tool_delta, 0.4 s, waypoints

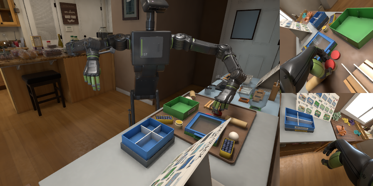R -221 292 745, -1 100 7, 12 7 -99, 17, tips 15 31 125, 24 63 125, 6 63 125, -10 41 66, -21 39 60. L 467 457 786, 1 100 0, 82 -1 57, 29, tips 17 -24 123, 24 -69 125, 6 -66 122, -10 -41 61, -22 -40 55. Base. Camera 512, 0 40 92, 100 0 0

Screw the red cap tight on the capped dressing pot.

R501501500500500500500t500500500m500500499r500500500l500500500 L503503521500501557483t499493500i499503500m500499502r500500500l500500500 B500500500
